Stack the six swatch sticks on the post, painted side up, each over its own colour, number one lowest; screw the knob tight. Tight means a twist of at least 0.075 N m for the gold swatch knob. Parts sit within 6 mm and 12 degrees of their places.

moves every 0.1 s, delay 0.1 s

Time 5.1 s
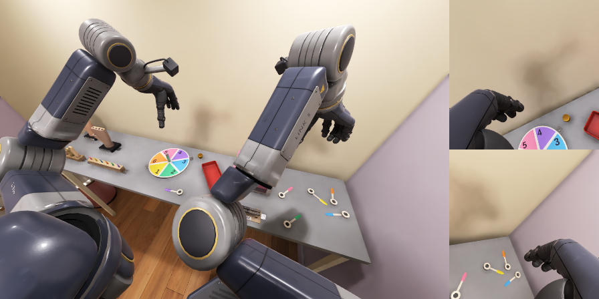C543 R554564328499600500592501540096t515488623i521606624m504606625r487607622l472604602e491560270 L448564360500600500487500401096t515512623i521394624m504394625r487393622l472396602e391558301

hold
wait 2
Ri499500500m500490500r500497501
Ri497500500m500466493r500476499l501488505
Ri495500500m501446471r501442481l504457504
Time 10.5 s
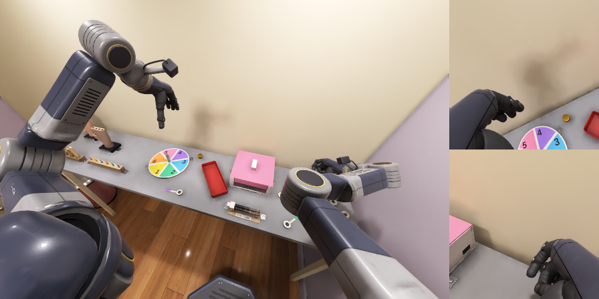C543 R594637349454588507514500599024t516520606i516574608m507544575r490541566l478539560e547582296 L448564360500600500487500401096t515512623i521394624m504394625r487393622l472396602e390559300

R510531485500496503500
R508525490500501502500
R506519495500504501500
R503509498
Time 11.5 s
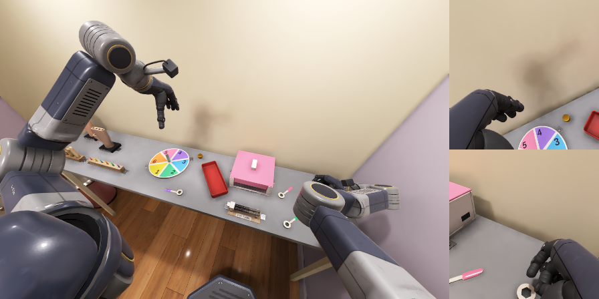C543 R598652344450587506512500599024t516520606i516574608m507544575r490541566l478539560e553588293 L448564360500600500487500401096t515512623i521394624m504394625r487393622l472396602e390559300

R501498498
hold
hold
hold
R500501500
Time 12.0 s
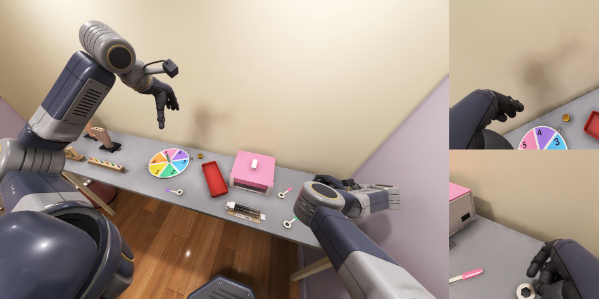C543 R598651344450587506512500599024t516520606i516574608m507544575r490541566l478539560e553588294 L448564360500600500487500401096t515512623i521394624m504394625r487393622l472396602e390559300

R500502501
R500504501
R500504502e504499501
R501504502
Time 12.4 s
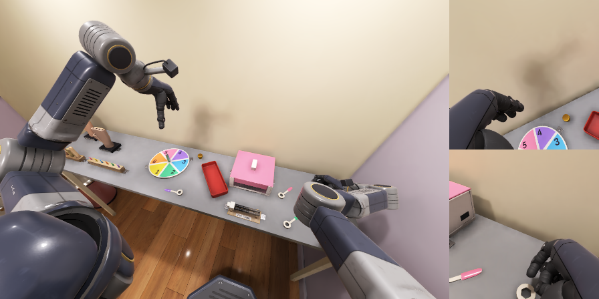C543 R598653345450587506512500599024t516520606i516574608m507544575r490541566l478539560e554588294 L448564360500600500487500401096t515512623i521394624m504394625r487393622l472396602e390559301

R501504502
R500505502
R500504502
R500504502
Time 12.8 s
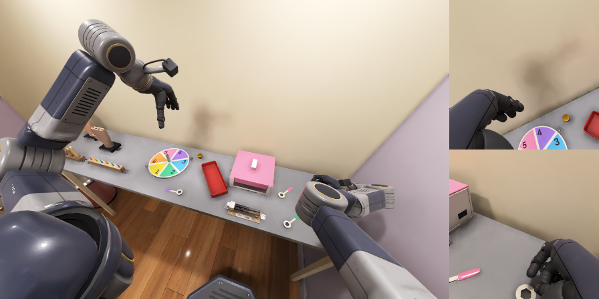C543 R598655346450587506512500599024t516520606i516574608m507544575r490541566l478539560e555589293 L448564360500600500487500401096t515512623i521394624m504394625r487393622l472396602e390558301

R500504502
R501504501
R501505501
R500505501
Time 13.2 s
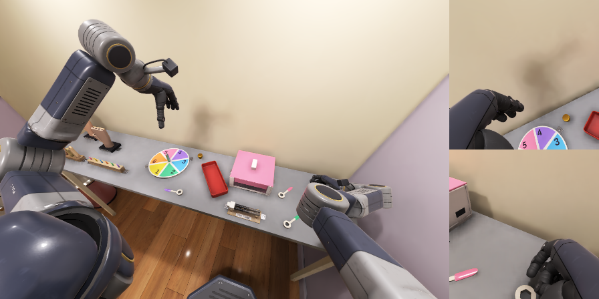C543 R598657347450587506512500599024t516520606i516574608m507544575r490541566l478539560e556589293 L448564360500600500487500401096t515512623i521394624m504394625r487393622l472396602e390558301

R500505501
R500505501
R500505500
R500504500
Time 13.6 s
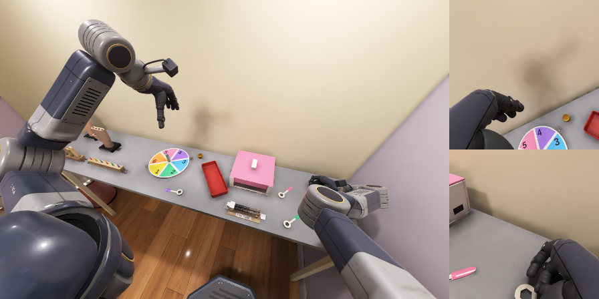C543 R598659348450587506512500599024t516520606i516574608m507544575r490541566l478539560e557591292 L448564360500600500487500401096t515512623i521394624m504394625r487393622l472396602e390558301

R501504500
R501505499
R500505499
R500505499
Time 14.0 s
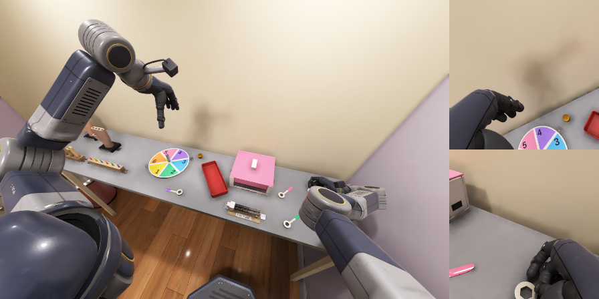C543 R598662348450587506512500599024t516520606i516574608m507544575r490541566l478539560e558592292 L448564360500600500487500401096t515512623i521394624m504394625r487393622l472396602e390558301

R500505499
R500505499
R500505499
R500506498
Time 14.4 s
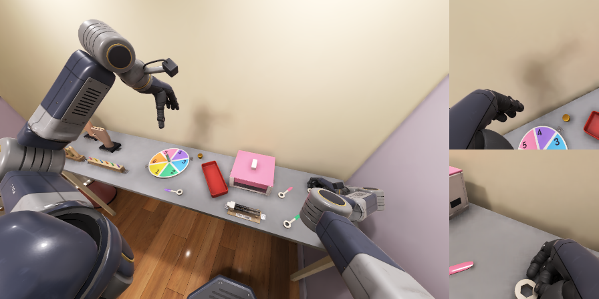C543 R599663349450587506512500599024t517520606i517573607m507544575r490541566l478539560e559593291 L448564360500600500487500401096t515512623i521394624m504394625r487393622l472396602e390558301

R500499498m499500500
hold
Ri499501500
R500500499i500501500
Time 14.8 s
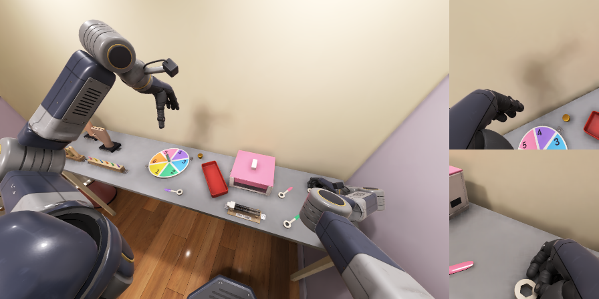C543 R598663348450587506512500599024t517520606i517573607m506544575r490541566l478539560e558593291 L448564360500600500487500401096t515512623i521394624m504394625r487393622l472396602e390558300

hold
hold
Rt500504500i500495500
hold
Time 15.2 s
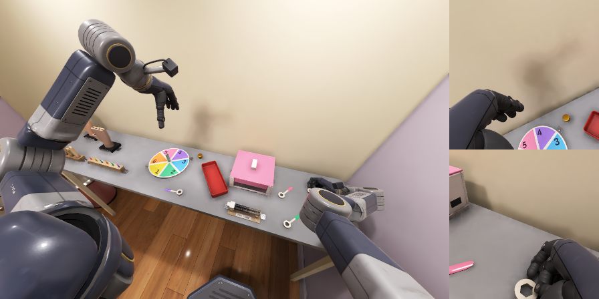C543 R598663348451587506512500599023t517521606i517573607m506544575r490541566l478539560e558593291 L448564360500600500487500401096t515512623i521394624m504394625r487393622l472396602e390558301

Rt500505500
Ri500495500
hold
Rt500502500i500495500
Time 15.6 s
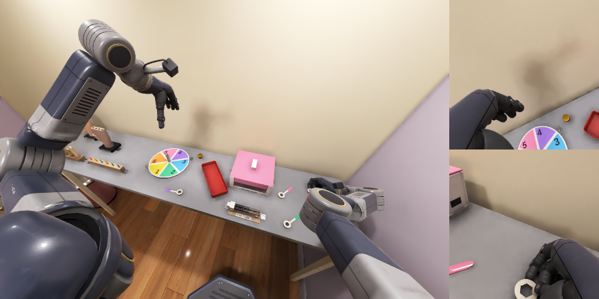C543 R598663348451587506512500599015t517525606i517567608m506544574r490541566l478539560e558593291 L448564360500600500487500401096t515512623i521394624m504394625r487393622l472396602e390558301

Rt500498500i500499500
Rt500501499i501497498m501500499r500500499l500500499
Rt500505498i501495497m501500497r500500497l501500497
Ri501495498
R498497498501502500500t500502500i500498500m500500497r500500497l501501497
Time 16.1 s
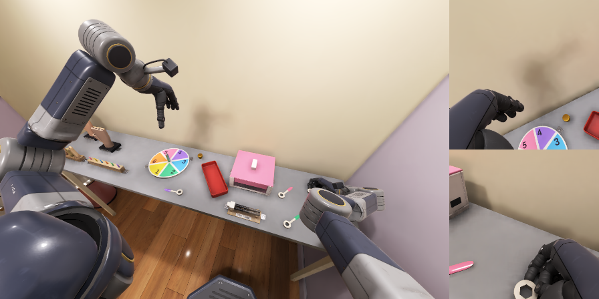C543 R598663348451587506512500599014t517526606i518566607m507544572r490540564l479539558e558593291 L448564360500600500487500401096t515512623i521394624m504394625r487393622l472396602e390558301

R494493498501505500500t500501500m500500497r500500497
R488486499500508500500m500500497l500500498
R483480499500512501500m500500497r500500497l500500498
R479476498500515500500t500503499i501495499m500500497l500500498
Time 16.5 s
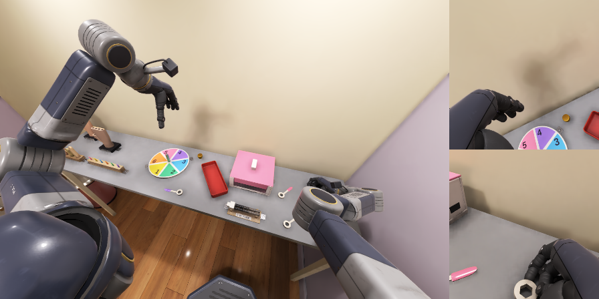C543 R595659348451587511521500598014t517526606i517566608m507544569r491540561l479540555e547590293 L448564360500600500487500401096t515512623i521394624m504394625r487393622l472396602e390558301

R477474498500516500500m500500497r499501498l500501498e452483501
R476473498500516500500t500504499i501494498r499501498e453480498
R476474498500517501500t500505498i501493497m500501498l500501499e453479494
R476474498500517501500t500506498m500501498r500501498l500501499e454478491
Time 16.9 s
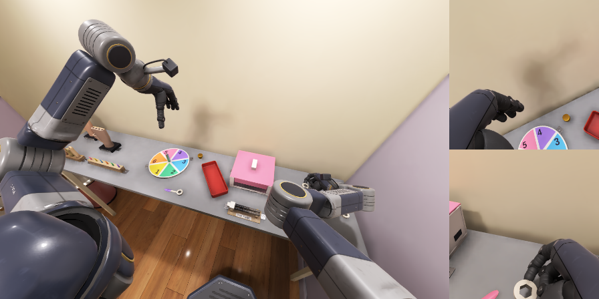C543 R585648348456587523545499589013t517526607i518566608m507544565r490541558l479541553e526583291 L448564360500600500487500401096t515512623i521394624m504394625r487393622l472396602e390558301

R476473498499517500500i501492496m500501498l500501499
R476473498499517500500t500507497i501491496
R476473498500516500500r500501499l500500499
R477475498500516500500
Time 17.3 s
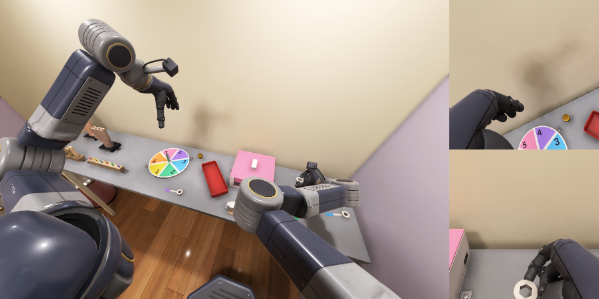C543 R575636348463587533567500575014t517526607i517566608m507545563r490542557l478542552e506572284 L448564360500600500487500401096t515512623i521394624m504394625r487393622l472396602e391558301

R478476499500515500500t500506498i501492497e469466479
R482479499500513500500t500505498i501493497
R487485499500509500500t500504498i501494497
R493491499500505500500t500503498i501495498
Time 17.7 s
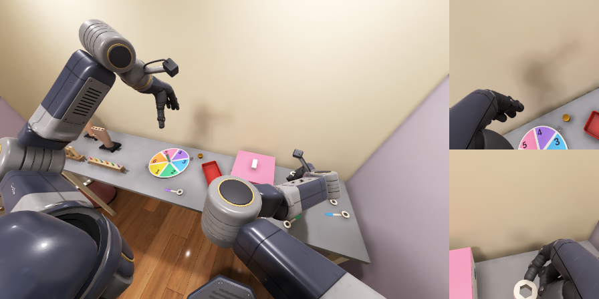C543 R566627348471586541581500559014t517526607i517566608m507545563r490543556l478542551e496559276 L448564360500600500487500401096t515512623i521394624m504394625r487393622l472396602e391558301

Rm500500501r500500501l501500501
hold
Rt500502499l501499501
R500499498
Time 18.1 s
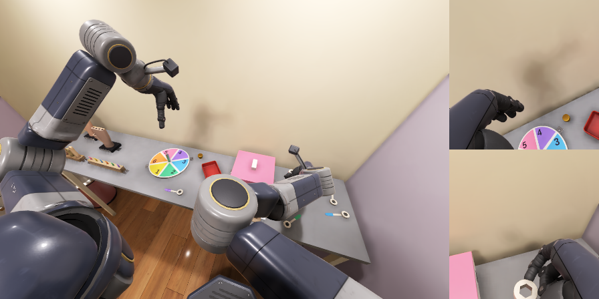C543 R565625348472587541582500557014t517527607i517566608m507545564r490543557l479542552e495558275 L448564360500600500487500401096t515512623i521394624m504394625r487393622l472396602e391558301

R500499498
B501502501
B503508503
B505517507
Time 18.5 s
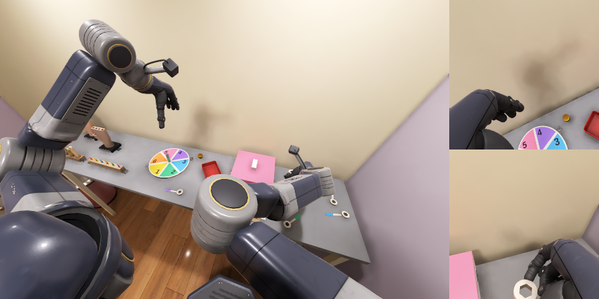C543 R564625348472586541582500557014t518527607i517566608m507545564r490543557l479541552e494558276 L448564360500600500487500401096t515512623i521394624m504394625r487393622l472396602e389558301

B508526511
B511534515
B513541518
R498500500500501500500 B514548520
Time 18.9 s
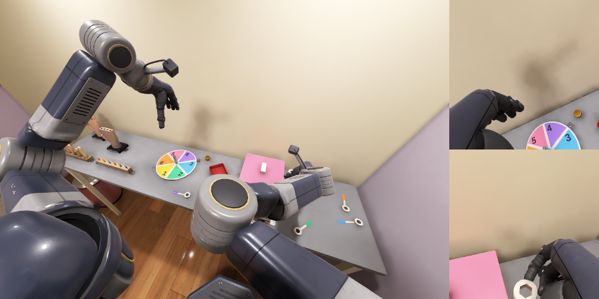C543 R564625348471586541582500557014t518527607i517566608m507545564r490543557l479541552e492558277 L448564360500600500487500401096t515512623i521394624m504394625r487393622l472396602e387558302

B516553522
B517556524
R500499499m500499501r500500501l500500501 B518559525
B518560526
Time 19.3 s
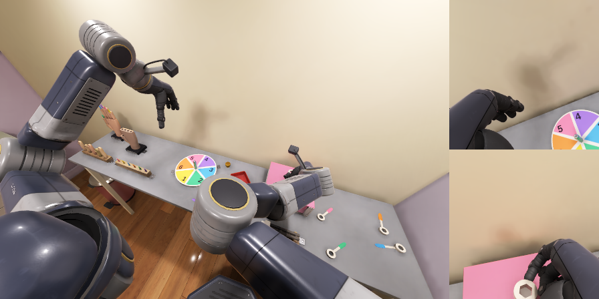C543 R564626348472586542583500556014t518527607i517566608m507545564r490542557l479541552e491558277 L448564360500600500487500401096t515512623i521394624m504394625r487393622l472396602e387558302

B518560526
B518559525
B517556523
B516551522
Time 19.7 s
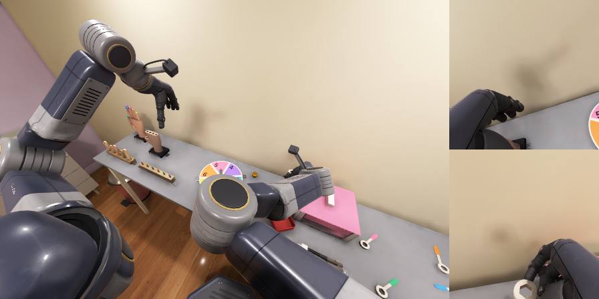C543 R565625348472586542583500556013t518527607i517566608m507544565r490542558l478541553e492558276 L448564360500600500487500401096t515512623i521394624m504394625r487393622l472396602e388558301

B514546520
B512540517
B510533514
B508525511
